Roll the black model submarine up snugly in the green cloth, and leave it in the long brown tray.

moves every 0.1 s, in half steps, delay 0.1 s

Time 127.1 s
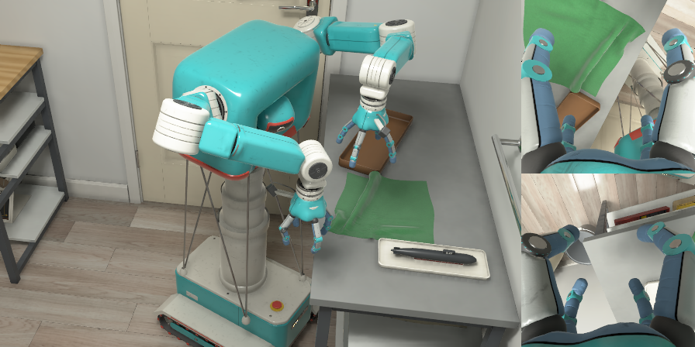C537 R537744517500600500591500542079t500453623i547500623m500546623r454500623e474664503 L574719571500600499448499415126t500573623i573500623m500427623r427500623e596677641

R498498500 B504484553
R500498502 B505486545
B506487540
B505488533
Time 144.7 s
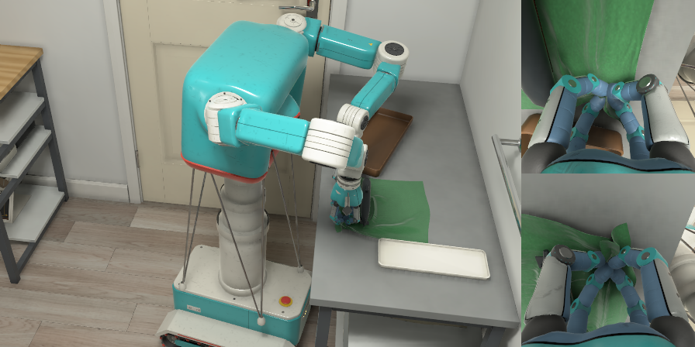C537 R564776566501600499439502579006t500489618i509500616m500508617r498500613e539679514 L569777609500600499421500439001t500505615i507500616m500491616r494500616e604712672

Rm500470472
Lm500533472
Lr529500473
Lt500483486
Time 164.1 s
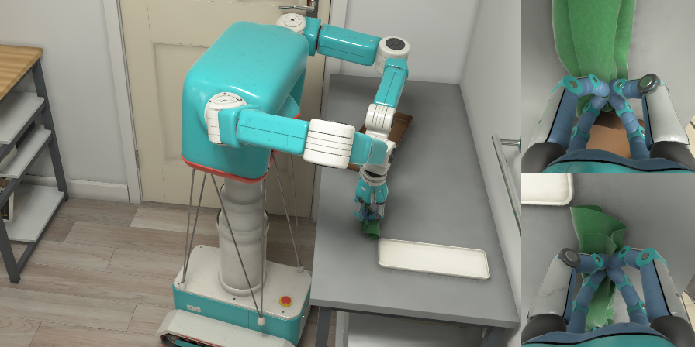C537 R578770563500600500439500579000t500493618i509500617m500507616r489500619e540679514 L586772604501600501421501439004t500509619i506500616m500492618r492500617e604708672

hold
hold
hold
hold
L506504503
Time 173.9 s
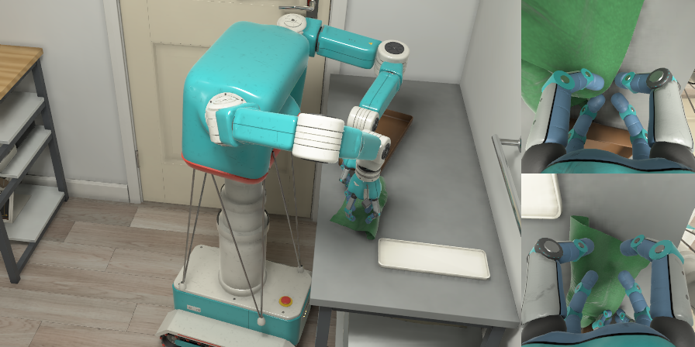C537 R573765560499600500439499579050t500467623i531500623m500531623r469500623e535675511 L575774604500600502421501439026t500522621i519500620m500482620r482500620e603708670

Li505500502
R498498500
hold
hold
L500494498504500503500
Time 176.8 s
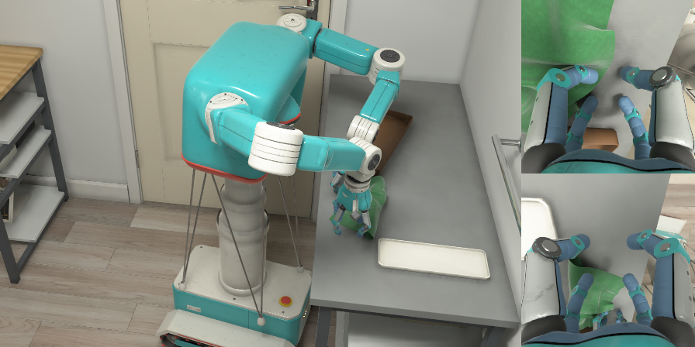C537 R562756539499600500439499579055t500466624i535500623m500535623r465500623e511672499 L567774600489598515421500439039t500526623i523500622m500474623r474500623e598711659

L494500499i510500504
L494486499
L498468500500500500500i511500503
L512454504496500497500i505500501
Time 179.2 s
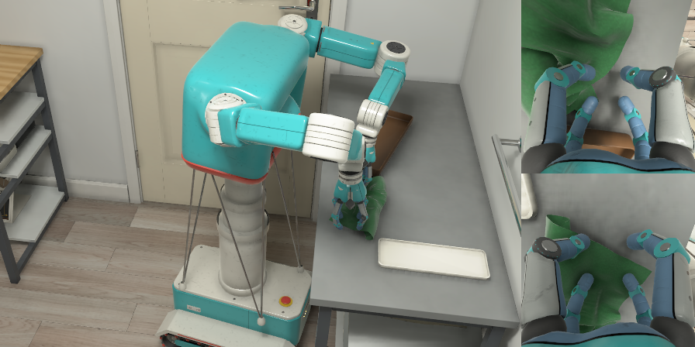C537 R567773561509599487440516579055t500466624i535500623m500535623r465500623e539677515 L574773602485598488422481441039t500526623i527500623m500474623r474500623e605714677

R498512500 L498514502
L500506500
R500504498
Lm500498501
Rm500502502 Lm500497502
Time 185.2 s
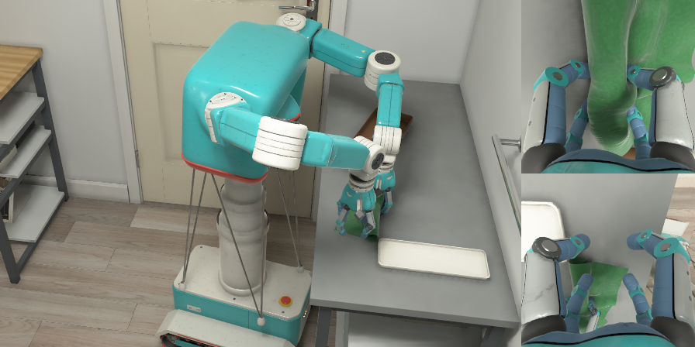C537 R565756538500600498439501580055t500466624i535500623m500535623r465500623e513670500 L586773580500600500415500448043t500529624i529500624m500472623r470500624e593709651

hold
hold
hold
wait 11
L500480500
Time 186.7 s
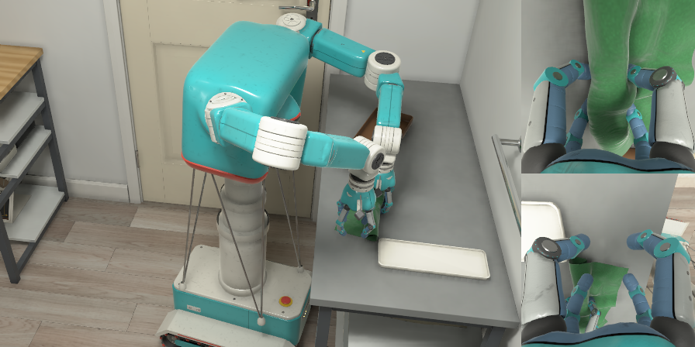C537 R565756538500600498439501580055t500466624i535500623m500535623r465500623e513670500 L586773580500600500415500448043t500529624i529500623m500472623r471500624e593709651

L500462500
L498446500
L498436502
L501420504
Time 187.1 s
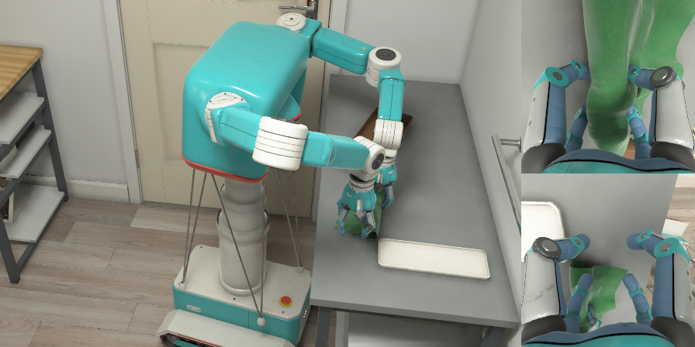C537 R565756538500600498439501580055t500466624i535500623m500535623r465500623e513670500 L586767580500600500414500448042t500529624i529500623m500473623r472500623e594705652

L503410510
L513420538500504500500
L523444566500508500500
L531472585500508500500
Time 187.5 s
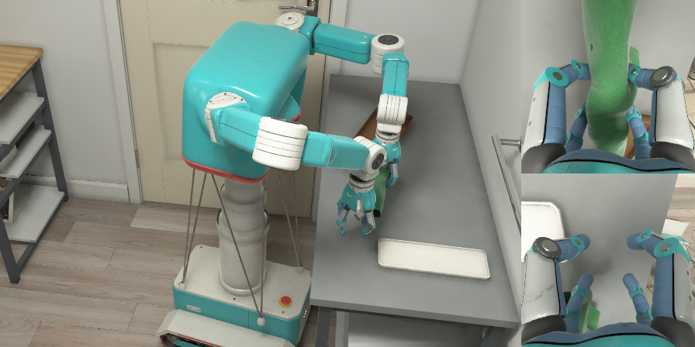C537 R565756538500600498439501580055t500466624i535500623m500535623r465500623e513670500 L587750583500600500414500449042t500529624i528500623m500473623r472500623e596696656

L533490593500508500500
L533498595502510500500
L533500597502510500500
L533500597502508500500
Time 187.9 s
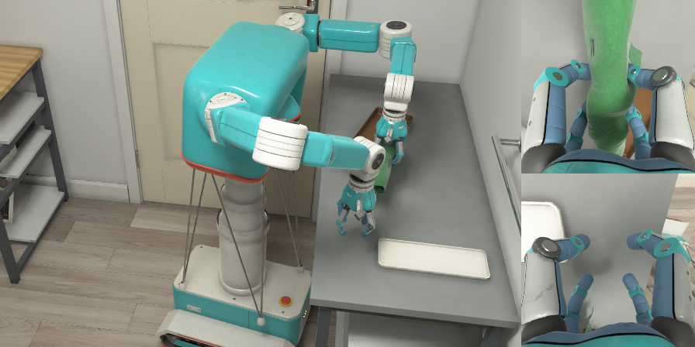C537 R565756538500600498439501580055t500466624i535500623m500535623r465500623e513670500 L595747603500600500411500455042t500529624i528500623m500473623r473500623e605694675

L533498593500508500500
L535498596500510500500
L533500595500510500500
L533498595502510500500
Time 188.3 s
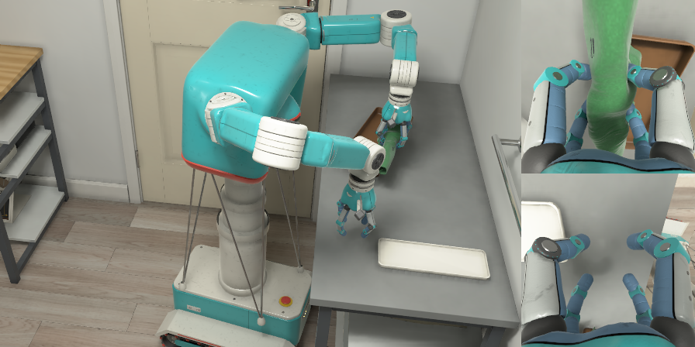C537 R565756538500600498439501580055t500466624i535500623m500535623r465500623e513670500 L603747626501600500407500462042t500529624i528500623m500473623r473500623e608695702

L533498593502510500500
L532498589500508500500
L529498583500508500500
L521498564
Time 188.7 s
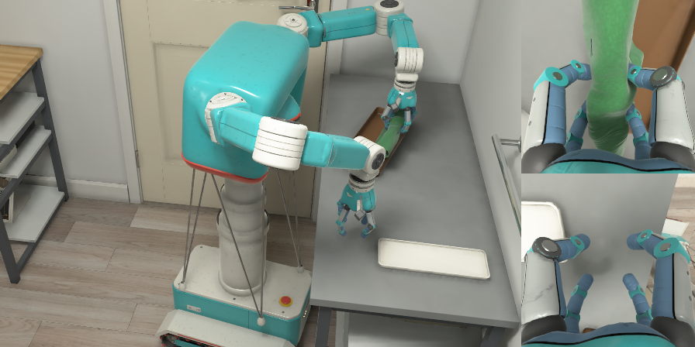C537 R565756538500600498439501580055t500466624i535500623m500535623r465500623e513670500 L611748646501600500405501468042t500529624i528500623m500473623r473500623e605694721

L514498542502504500500
L507498519
L501498506
hold
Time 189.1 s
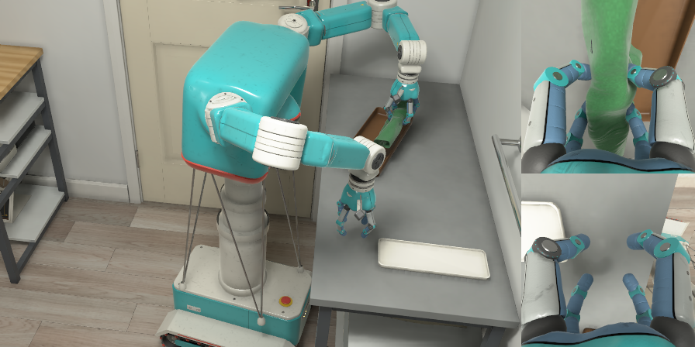C537 R565756538500600498439501580055t500466624i535500623m500535623r465500623e513670500 L614748654500600501404501471042t500529624i528500623m500473623r473500623e603694725

hold
hold
hold
hold
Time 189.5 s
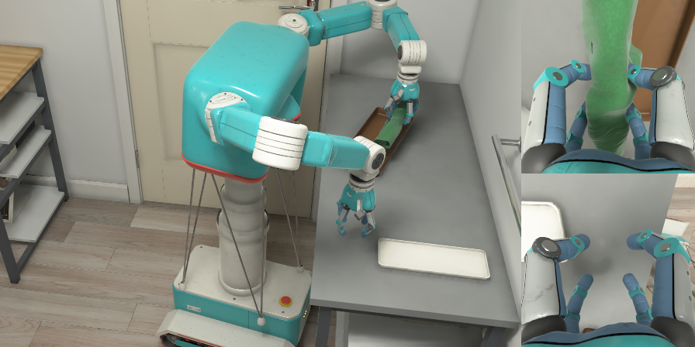C537 R565756538500600498439501580055t500466624i535500623m500535623r465500623e513670500 L614748654500600501404501471042t500529624i528500623m500473623r473500623e603694725

hold
hold
L498514500498500500500
L498534500
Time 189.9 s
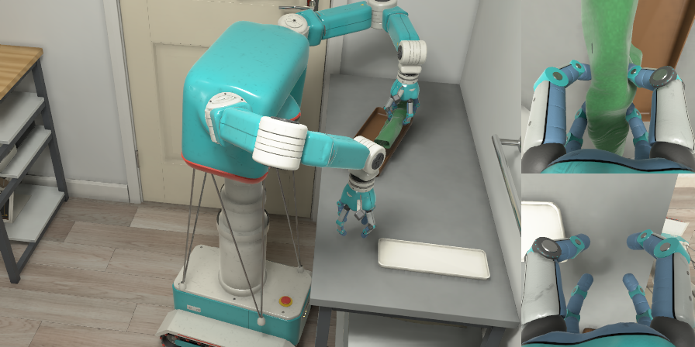C537 R565756538500600498439501580055t500466624i535500623m500535623r465500623e513670500 L614748654501600500404501471042t500529624i528500623m500474623r473500623e603695726

L496552501
L491558505
L478552511
L465542517
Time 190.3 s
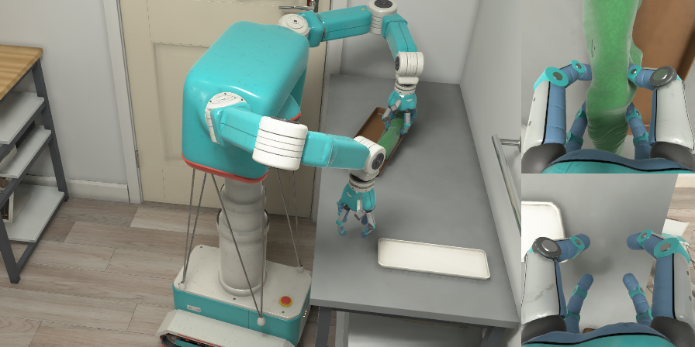C537 R565756538500600498439501580055t500466624i535500623m500535623r465500623e513670500 L612760654500600500404500471042t500529624i528500623m500474622r474500623e603701727

L459532523
L459526523
L463524521500500502500
L467524518
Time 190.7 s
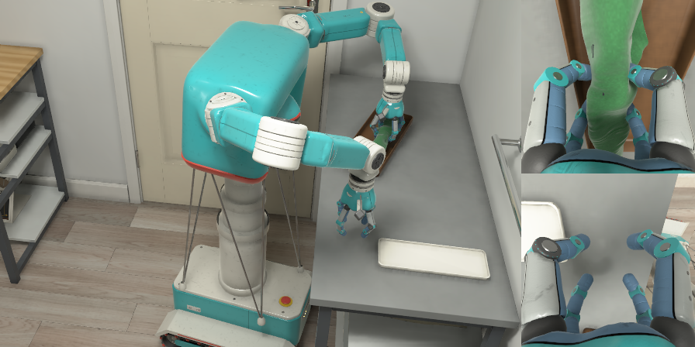C537 R565756538500600498439501580055t500466624i535500623m500535623r465500623e513670500 L605767658501600500404501471042t500529624i528500623m500474622r474500623e602704730

L472520514
L478516511
L487508506
hold
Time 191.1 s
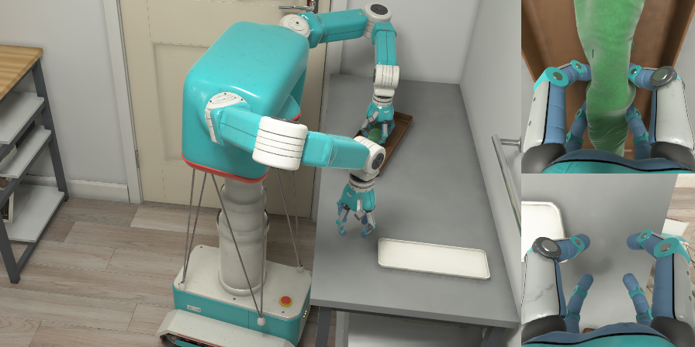C537 R565756538500600498439501580055t500466624i535500623m500535623r465500623e513670500 L599772661500600500404500471042t500529624i527500623m500474622r474500623e600706733

L498500502500500500500
hold
L498498500
hold
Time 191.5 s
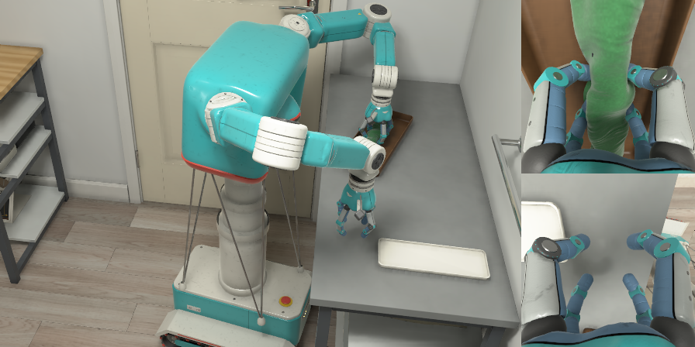C537 R565756538500600498439501580055t500466624i535500623m500535623r465500623e513670500 L599772661500600499404499471042t500529624i527500623m500474622r474500623e600706733

Li484500495m500513496r514500495
Lt500491497i490500497m500507498r508500497
Lt500501499i502500500m500496500r496500500
Lt500508499i510500500m500488501r489500500
Lt500509499i511500500m500487501r487500500
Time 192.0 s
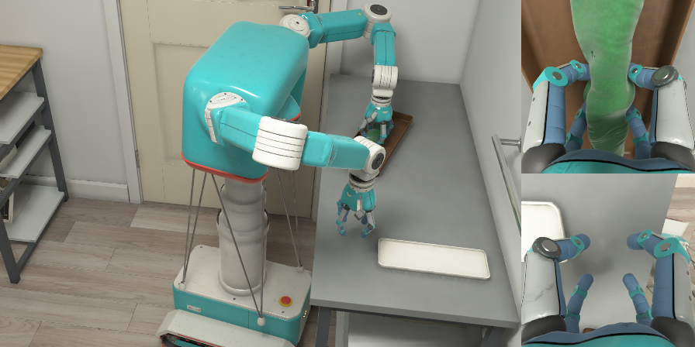C537 R565756538500600498439501580055t500466624i535500623m500535623r465500623e513670500 L599772661500600499404500471048t500532624i530500623m500470623r470500623e600706733

Lt500508499i510500500m500490500
Lt500503500i505500500m500496500r496500500
Li501500500
L500494500
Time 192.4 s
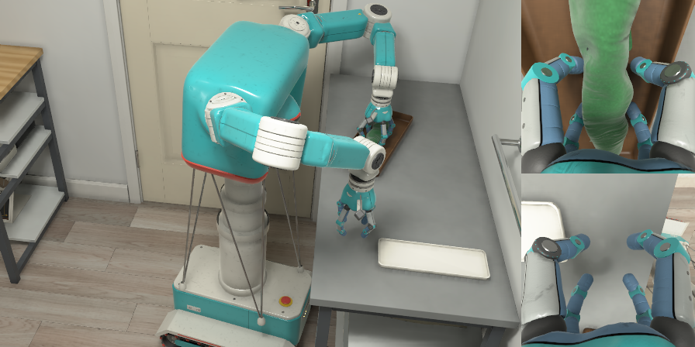C537 R565756538500600498439501580055t500466624i535500623m500535623r465500623e513670500 L599772661500600500404500471064t500539623i539500623m500461623r461500623e600706733

L500480500
L500462500
L498446500
L495438495
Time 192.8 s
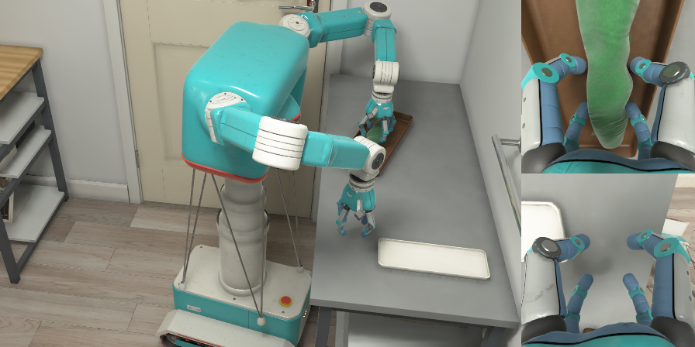C537 R565756538500600498439501580055t500466624i535500623m500535623r465500623e513670500 L599767661500600500404500471064t500539623i539500623m500461623r461500623e600704733

L484438486
L469438474
L455436461
L444438454e522464442
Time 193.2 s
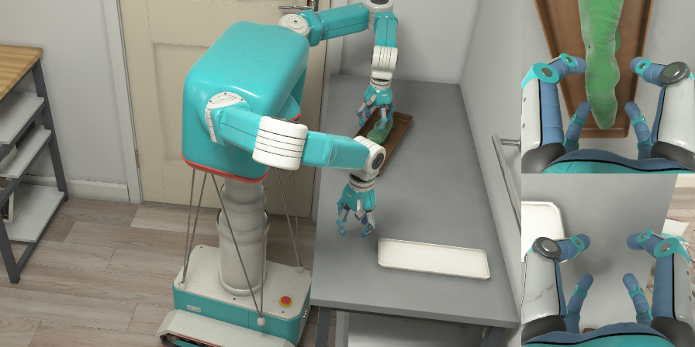C537 R565756538500600498439501580055t500466624i535500623m500535623r465500623e513670500 L593752656500600499404500471064t500539623i539500623m500461623r461500623e602697728

L440440451
L446446456
L458456466
L473470476
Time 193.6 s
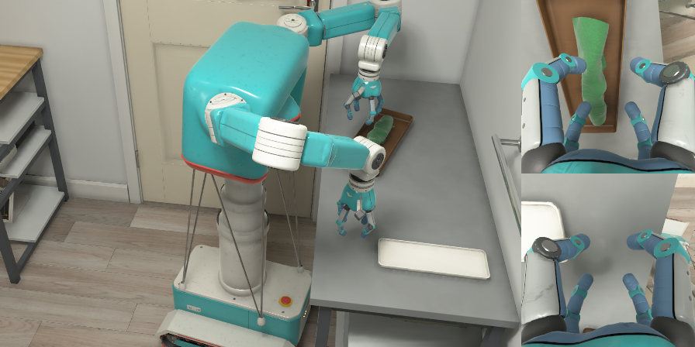C537 R565756538500600498439501580055t500466624i535500623m500535623r465500623e513670500 L582741646500600499404500471064t500539623i539500623m500461623r461500623e606690715

L486484488
hold
hold
hold
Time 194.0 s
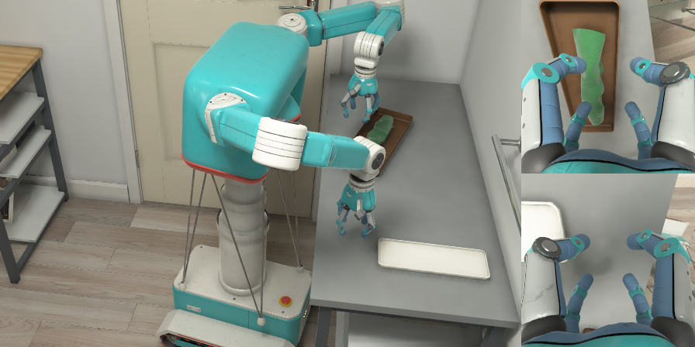C537 R565756538500600498439501580055t500466624i535500623m500535623r465500623e513670500 L580740645500600499404500471064t500539623i539500623m500461623r461500623e606689713

hold
hold
hold
hold
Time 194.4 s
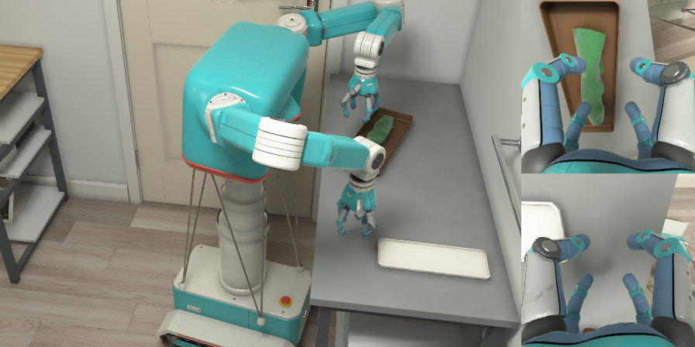C537 R565756538500600498439501580055t500466624i535500623m500535623r465500623e513670500 L580740645500600499404499471064t500539623i539500623m500461623r461500623e606689713

hold
hold
hold
hold
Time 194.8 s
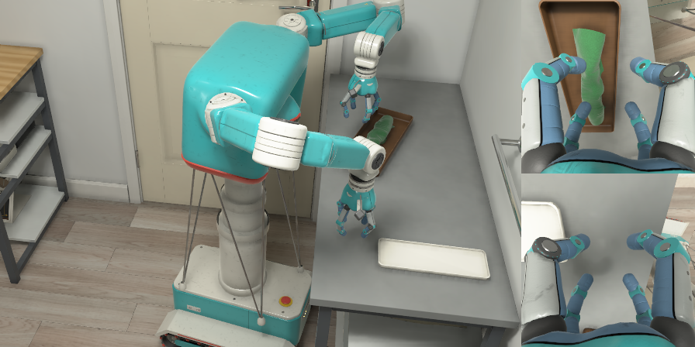C537 R565756538500600498439501580055t500466624i535500623m500535623r465500623e513670500 L580740645500600499404499471064t500539623i539500623m500461623r461500623e606689713

done
